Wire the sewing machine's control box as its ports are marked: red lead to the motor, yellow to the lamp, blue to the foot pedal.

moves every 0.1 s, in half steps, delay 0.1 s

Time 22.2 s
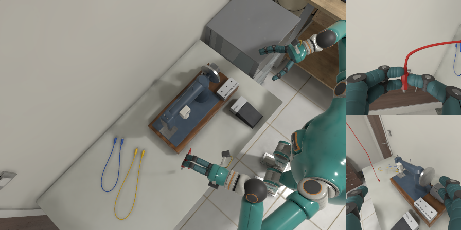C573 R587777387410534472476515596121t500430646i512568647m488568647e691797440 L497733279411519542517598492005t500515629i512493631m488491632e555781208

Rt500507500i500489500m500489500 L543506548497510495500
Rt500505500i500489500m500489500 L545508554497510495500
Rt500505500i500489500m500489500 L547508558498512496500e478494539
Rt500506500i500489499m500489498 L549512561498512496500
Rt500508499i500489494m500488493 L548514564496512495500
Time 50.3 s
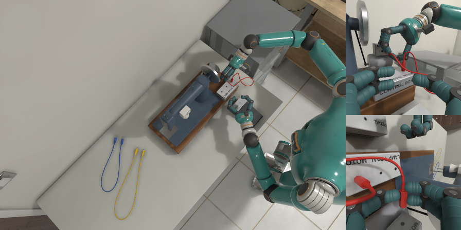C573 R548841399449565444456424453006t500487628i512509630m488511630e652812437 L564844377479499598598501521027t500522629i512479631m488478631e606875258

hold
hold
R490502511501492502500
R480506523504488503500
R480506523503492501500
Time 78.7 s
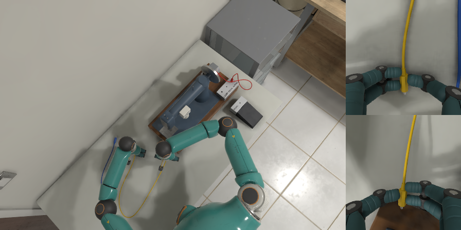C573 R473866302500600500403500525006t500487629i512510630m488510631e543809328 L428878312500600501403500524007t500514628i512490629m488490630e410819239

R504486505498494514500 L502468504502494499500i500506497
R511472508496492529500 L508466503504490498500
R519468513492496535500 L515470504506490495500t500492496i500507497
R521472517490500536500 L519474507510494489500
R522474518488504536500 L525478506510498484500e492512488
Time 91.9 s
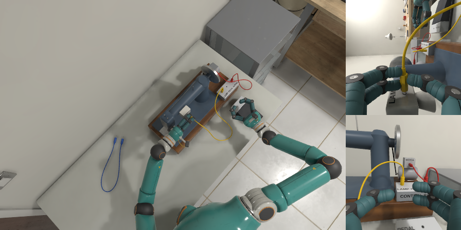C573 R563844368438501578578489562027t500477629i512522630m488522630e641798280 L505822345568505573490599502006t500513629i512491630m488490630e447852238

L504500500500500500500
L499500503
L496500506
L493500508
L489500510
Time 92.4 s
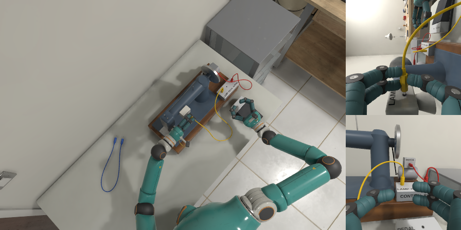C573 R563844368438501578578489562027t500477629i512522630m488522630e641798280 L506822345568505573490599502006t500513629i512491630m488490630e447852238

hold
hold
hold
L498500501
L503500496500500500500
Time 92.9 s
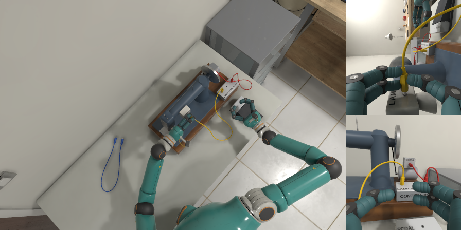C573 R563844368438501578578489562027t500477629i512522630m488522630e641798280 L505822345568505573490599502006t500513629i512491630m488490630e447852238

L505500496
L504502498500500500500
L499502503
L494500505
L490500507
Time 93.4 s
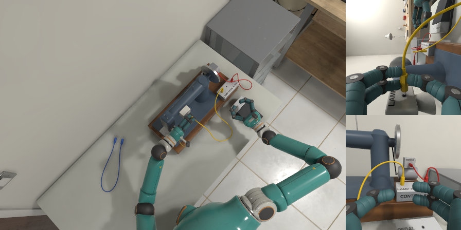C573 R563844368438501578578489562027t500477629i512522630m488522630e641798281 L506822345568505573490599502006t500513629i512491630m488490630e447852238

L489500510
L489500510
hold
hold
L498500501
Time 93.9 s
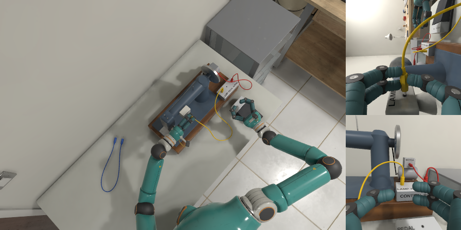C573 R563844368438501578578489562027t500477629i512522630m488522630e641798280 L506822345568505573490599502006t500513629i512491630m488490630e447852239

L505500496500500500500
L504500494
L499500494500500500500
L496500495
L495500503
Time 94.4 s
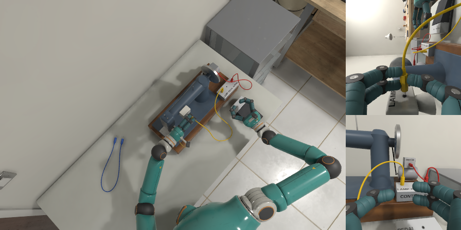C573 R563844368438501578578489562027t500477629i512522630m488522630e641798281 L506822344568505573490599502006t500513629i512491630m488490630e447853238

L493500508
L491500509
hold
hold
hold
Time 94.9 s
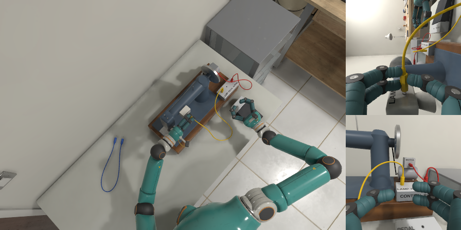C573 R563844368438501578578489562027t500477629i512522630m488522630e641798280 L505822345568505573490599502006t500513629i512491630m488490630e447852238

L502500499
L506500495500500500500
L508500494
L505502496500500500500
L498502501
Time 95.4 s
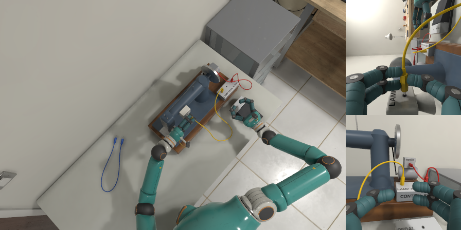C573 R563844368438501578578489562027t500477629i512522630m488522630e641798281 L506822344568505573490599502006t500513629i512491630m488490630e447853238

L494500505
L493500508
L493500508
hold
hold
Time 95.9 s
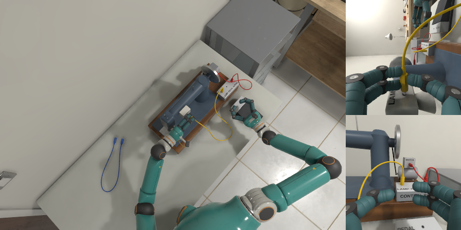C573 R563844368438501578578489562027t500477629i512522630m488522630e641798280 L505822345568505573490599502006t500513629i512491630m488490630e447852238

L494502505
hold
L495502504
L500500500e495498498
L506500493e496502497
L505500491
L501500493
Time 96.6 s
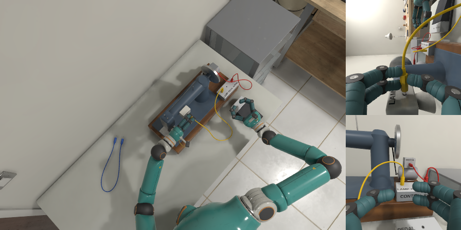C573 R563844368438501578578489562027t500477629i512522630m488522630e641798281 L505822344568505573490599502006t500513629i512491630m488490630e447852238

L497500499
L493502503
L492500506
L493498508
hold
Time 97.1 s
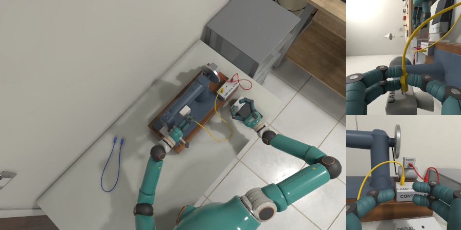C573 R563844368438501578578489562027t500477629i512522630m488522630e641798280 L505822344568505573490599502006t500513629i512491630m488490630e446852238

hold
hold
L488502508500498500500t500487492i500510494m500511494
L483500510500496500500t500486491i500512493m500512493
L478500515t500486491m500513493
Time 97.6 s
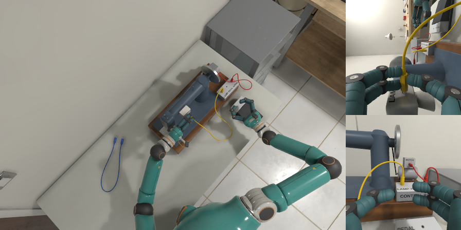C573 R563844368438501578578489562027t500477629i512522630m488522630e641798280 L504822345568505573490599502006t500513629i512491630m488490630e446852238

L476502516500496500500
hold
hold
L479502512500496500500
hold
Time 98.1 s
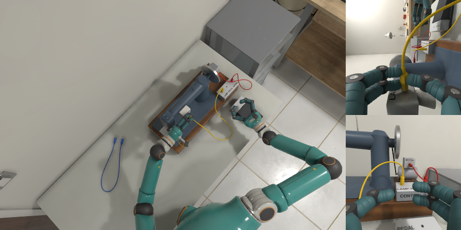C573 R563844368438501578578489562027t500477629i512522630m488522630e641798280 L504822345567505574490599502005t500513629i512491630m488490630e446852238

L485502509500498500500
L490502507500500500500
L495502503500502500500
L498502501500502500500
L498502501
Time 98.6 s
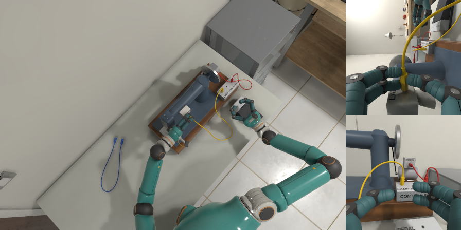C573 R563844368438501578578489562027t500477629i512522630m488522630e641798281 L504822345568505574490600502005t500513629i512491630m488490630e446852238

hold
L495502504
L494502505
hold
hold
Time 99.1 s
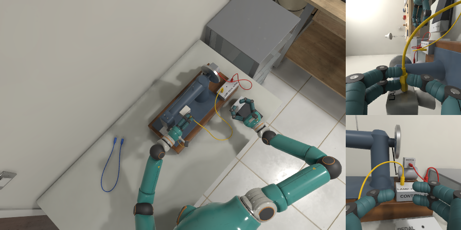C573 R563844368438501578578489562027t500477629i512522630m488522630e641798280 L504822345568505573490599502005t500513629i512491630m488490630e446852238

hold
L490500507t500484490i500513493m500514492
L485500509500498500500t500484489i500514492
L481500511500496500500m500515491
L477502513500494500500t500484489
L475502516
L471502518500494500500
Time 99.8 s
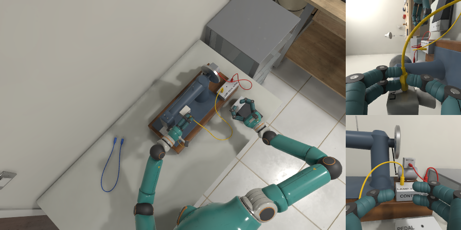C573 R563844368438501578578489562027t500477629i512522630m488522630e641798280 L504822345567506574490599502005t500512629i512491630m488491630e446852238

hold
L476502514
hold
hold
L480502509
L484502508500500500500
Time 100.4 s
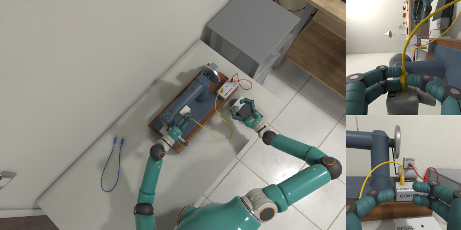C573 R563844368438501578578489562027t500477629i512522630m488522630e641798280 L503822346566506575490599501005t500513629i512491630m488491630e446852238

L489502505500502500500
L495502503500502500500
L497502499499502498500
L501500497499502498500
L503500496500502500500
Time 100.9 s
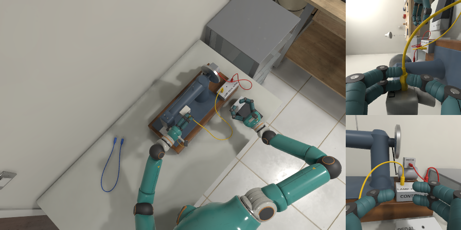C573 R563844368438501578578489562027t500477629i512522630m488522630e641798281 L503822346567505574490600502005t500512629i512491631m488491630e446852238

hold
L500500500
L498500501
hold
Lt500484490i500513492m500514492
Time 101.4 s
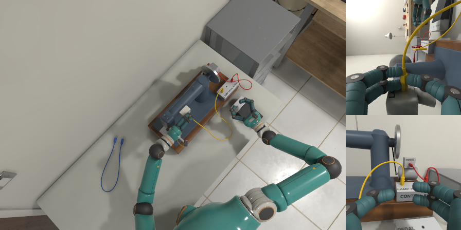C573 R563844368438501578578489562027t500477629i512522630m488522630e641798281 L503822346568505573490599502005t500513629i512491631m488491631e446852238

Lt500488493i500510494m500511494
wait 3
L500500500m500511494
Lt500493495i500505496m500506496
Lt500502500i500495499m500496499
Lt500509502i500488500m500489500
Lt500510500i500488500m500488500
L502500499t500509500
Lt500503499m500496500
Li500499500
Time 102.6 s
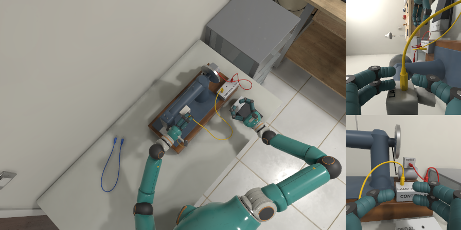C573 R563844368438501578578489562027t500477629i512522630m488522630e641798280 L503822345568505573490600502026t500522630i512480630m488479631e446852238

L496500497t500499500
L479498479
L461496459501500502500
L451488443508502512500
L448478436514504520500e435500464
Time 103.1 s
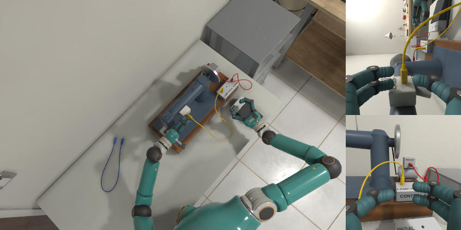C573 R563844368438501578578489562027t500477629i512522630m488522630e641798281 L499822341568506573490599502027t500523629i512478630m488478631e443854235

L447472439508502518500e436494468
L449472447499498507500
L461484465492498488500
L478498486489500476500
L492502497492500482500
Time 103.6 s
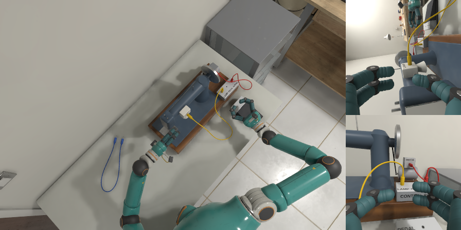C573 R563844368438501578578488562027t500477629i512522630m488522630e641798280 L486816326567508574482598505027t500522629i512478630m488478631e430855225

hold
L500498500
hold
hold
Re506524484
Re512552464
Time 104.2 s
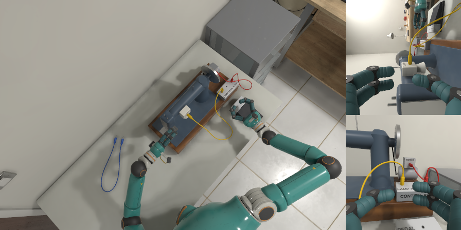C573 R563844368438501578578489562027t500477629i512522630m488522630e641798280 L485816325568506573490600501027t500522629i512478630m488478631e431856224

R502500499e510564456
Re505564458
Re500560462
Re496564462
Re493558466
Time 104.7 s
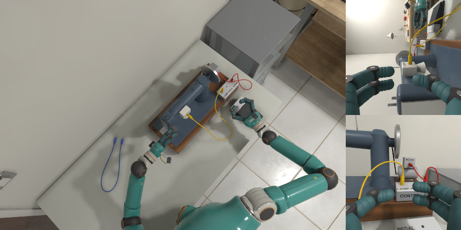C573 R563844368438501578578488562027t500477629i512522630m488522630e643814270 L485816325568506573490600501027t500522629i512478630m488478631e431856224

Re493542475 L500500500
hold
hold
hold
hold
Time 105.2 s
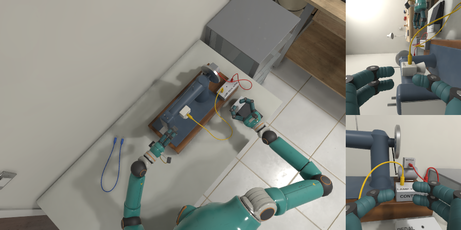C573 R563844368438501578578488562027t500477629i512522630m488522630e642823265 L485816325568506573490599501027t500522629i512478630m488478631e431856224

R502472490496500511500 L484506490497504508500
R501442479494496520500 L466516480492508517500
R493430470498490514500 L453526480490510525500
R482436466502486504500 L450534484488512530500
R470440463504484498500 L445540486485514534500
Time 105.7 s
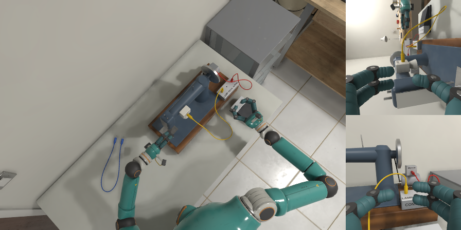C573 R562834364435497576576497565027t500477629i512522630m488522630e645816263 L478819322570517569479598497027t500522629i512478630m488478631e424853222

R456440463508482494500 L440542486484514532500
R441444464511480490500 L435540484486514531500
R427448468514478487500 L430540482486514531500
R415452474517478485500 L427538481485514534500
R408458477518478483500 L427536481484514532500
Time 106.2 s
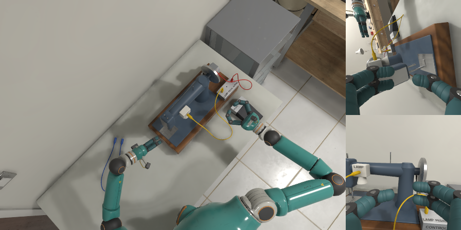C573 R549818354422497563563487577027t500477629i512522630m488522630e646805266 L461831317569547556450586489027t500522629i512478630m488478631e410841221

R403462481517478481500 L425532478486514531500
R405466485518478478500 L426528475487512528500
R406470489519480475500 L426526475487510528500
R406472489519482474500 L424526474487512528500
R413474490519482474500 L424524474489512527500
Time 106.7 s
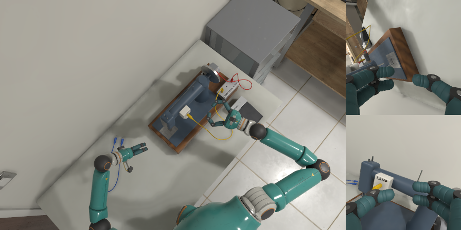C573 R522808349411503546541462583027t500477629i512522630m488522630e637816283 L440840310557572540427567486027t500522629i512478630m488478631e401830219

R422476490519482474500 L426522473488512526500e482474495
R432478488520484471500 L423520472488510526500
R441480488520486471500 L425522471488510526500
R452480487519488469500 L425522471489512527500
R464482484516490468500 L428524474488510526500
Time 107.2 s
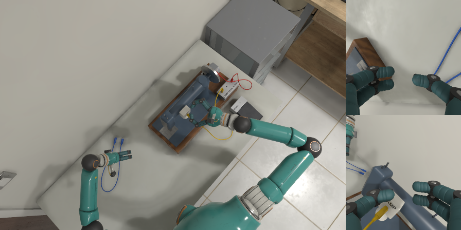C573 R502802345408520534515439578027t500477629i512522630m488522630e626799303 L419846301541588525411545488027t500522629i512478630m488478631e395821217

R476482482516492468500 L431524475488510526500
R487484482516494468500 L431524475488510526500
R497486479514496465500 L435526480490510525500
R505486478512498464500 L441526482490512525500
R510488480510500464500 L450526484490512525500
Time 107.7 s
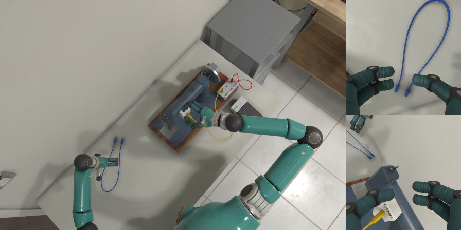C573 R496798340416543533489427567027t500477629i512522630m488522630e619779308 L399853294521597511403522494027t500522629i512478630m488478631e393815216

R513488481508504465500 L456524485490510525500
R514490482504510465500 L466524489491508522500
R514494487500516467500 L476524491492506517500
R508498494500512480500 L487516495
L496506500
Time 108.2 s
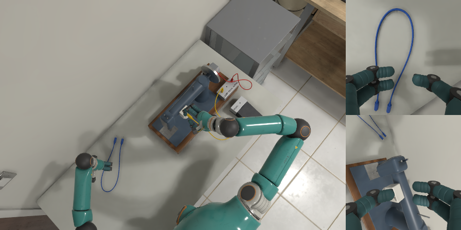C573 R500796336436566540469430565027t500477629i512522630m488522630e608781317 L388860290501600500400501502027t500522629i512478630m488478631e392813216

hold
hold
L500500500
B502496494
B506488483
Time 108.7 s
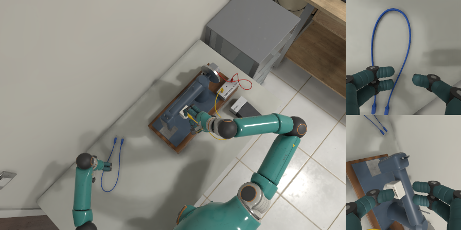C573 R501796336439567542469431566027t500477629i512522630m488522630e606781318 L387861290500600500400500502027t500522629i512478630m488478631e392814216

B510479471
B512474464
B513473462
B511476467
B508482475
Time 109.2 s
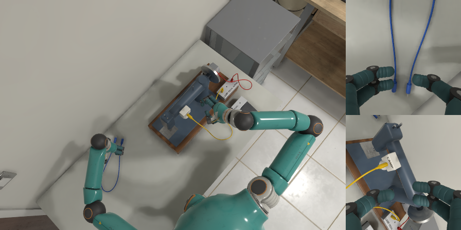C573 R522796348444567548476431569027t500477629i512522630m488522630e625781319 L404861314500600500401500513027t500522629i512478630m488478631e401814240

B504490486
hold
hold
hold
R500500500499500498500
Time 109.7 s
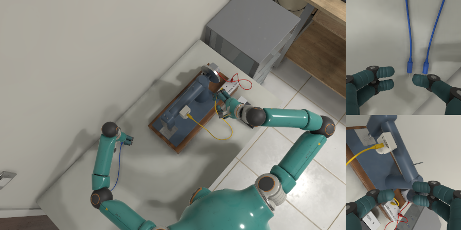C573 R531796352446567551479431570027t500477629i512522630m488522630e633781318 L412861324500600500402500518027t500522629i512478630m488478631e406814251

hold
hold
hold
hold
hold
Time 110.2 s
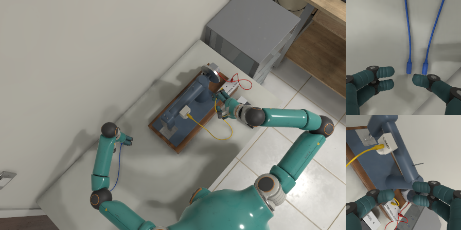C573 R531796352447568550479432570027t500477629i512522630m488522630e633781319 L412861324500600500402500518027t500522629i512478630m488478631e406814251

L491522504
L485544509t500498499i500502499m500502499
L486554509t500498500i500503500m500503500
L494550505501500502500t500497499i500502499m500502499
L498540501t500495498i500504499m500504499
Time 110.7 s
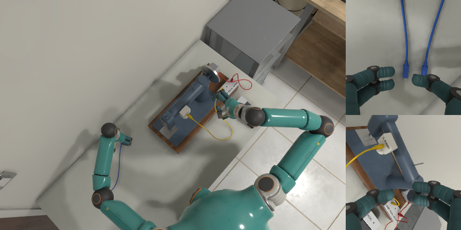C573 R531796352447568550479432570027t500477629i512522630m488522630e633781319 L409869326501600500402501518025t500521629i512480630m488479630e407816252

L500528500t500499500i500501500m500501500
L508518498t500498499i500503499m500503499
L516506497t500502502i500499501m500499501
L520502495
L518500496
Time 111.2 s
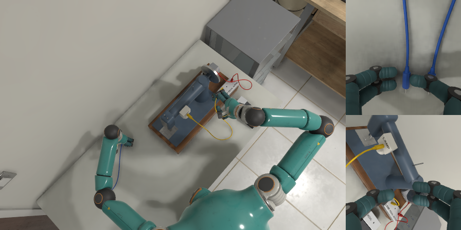C573 R531796352447568550479432570027t500477629i512522630m488522630e633781319 L411876325500600500402500518019t500518628i512483629m488482630e408820251

hold
L500504500t500501500
L496508502
L492512502
L494510501
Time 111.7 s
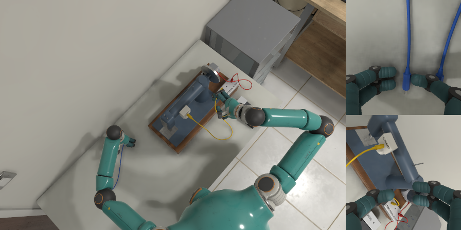C573 R531796352447568550479432570027t500477629i512522630m488522630e633781319 L413877325500600500402500518022t500520629i512481630m488481630e408820251

hold
L498506501
Lt500496501i500504501m500504501
Lt500495501
Li500504500m500505500
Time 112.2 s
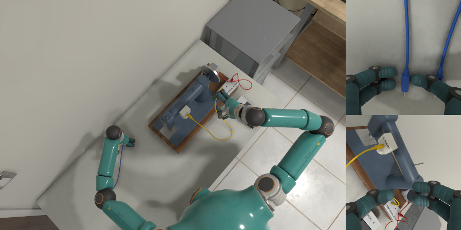C573 R531796352447568550479432570027t500477629i512522630m488522630e633781319 L412877325500600500402500518021t500519629i512482630m488482630e408820251

Lt500497500i500505500m500505500
Lt500497500i500505500m500505500
Lm500505500
Lt500502500i500504500m500499500
Lt500500499i500501500m500501500
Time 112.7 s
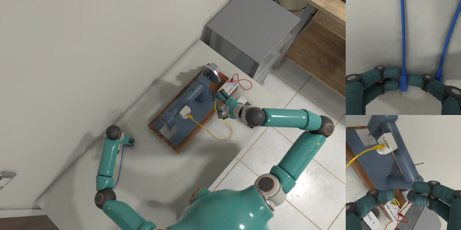C573 R531796352447568550479432570027t500477629i512522630m488522630e633781319 L412877325500600500402500518009t500514629i512488630m488488630e408820251

Lt500496497i500503498m500503498
Lt500492496i500504497m500506497
L499502498t500492496i500505497
L499492498t500492497i500505498m500506498
L497482499t500494498i500504499m500505499
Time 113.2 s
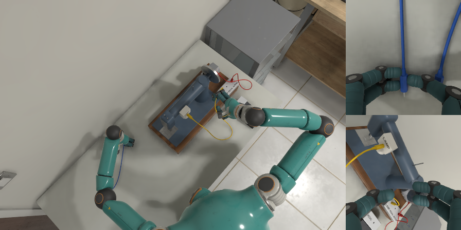C573 R531796352447568550479432570027t500477629i512522630m488522630e633781319 L412878325500600500402500518007t500513628i512490629m488489629e408821251

L498484501t500496498i500503499m500504499
L500494500i500504499
Lm500505498
Lt500495497i500505498
L500494500
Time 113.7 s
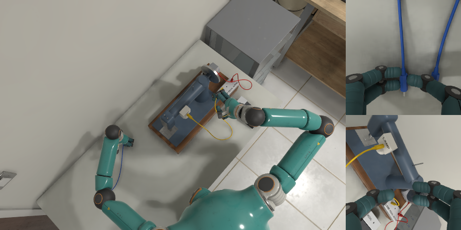C573 R531796352447568550479432570027t500477629i512522630m488522630e633781319 L412875325500600500402500518007t500513629i512490630m488489630e408819251

L504466498501504502500
L507436497502510504500
L511414495507516506500
L516406492512520507500
L522400490518522509500
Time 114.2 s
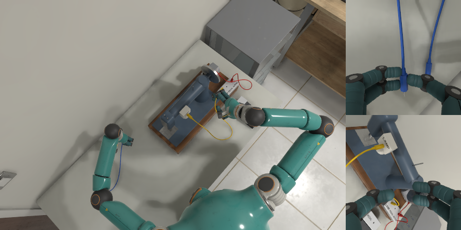C573 R531796352447568550479432570027t500477629i512522630m488522630e633781319 L413863325497600503403497524007t500513629i512490630m488489630e405814250

L528404489519522511500
L532406492521522512500t500494497m500506497
L532406494521522512500t500494498
L531406496521522512500e489456492
L533408500522522514500e490446493
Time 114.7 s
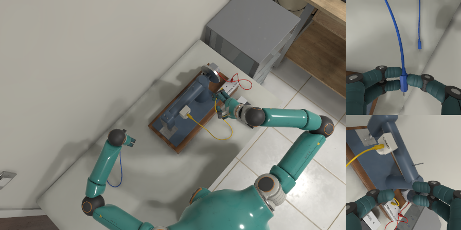C573 R531796352447568550479432570027t500477629i512522630m488522630e633781319 L421835323488597523412479542007t500513629i512490630m488489630e400804245

L535406504524522513500e493450494
L536408505524522513500
L534406506525520515500
L531406505525518515500
L531406505525518515500
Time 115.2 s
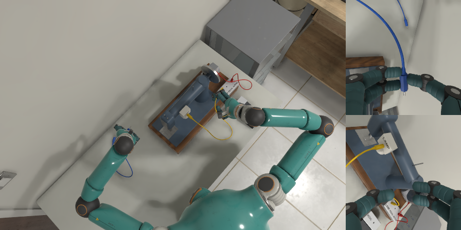C573 R531796352447568550479432570027t500477629i512522630m488522630e633782319 L430809324483586547426457552007t500513630i512490630m488489630e399791244

L529406506525518515500
L530406503526516514500
L530408499526514514500
L529406495526512514500
L528408494525512515500
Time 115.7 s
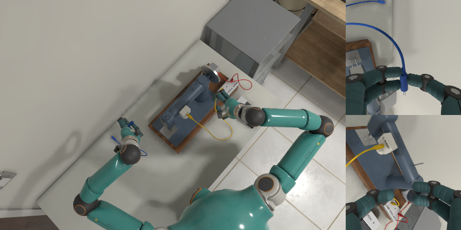C573 R531796352447568550479432570027t500477629i512522630m488522630e633782319 L439782326480569569442435549007t500513630i512490630m488489630e401781246

L529406491526510514500
L530406488526510514500
L528408485526508512500
L529406482527508511500
L528408480528506513500
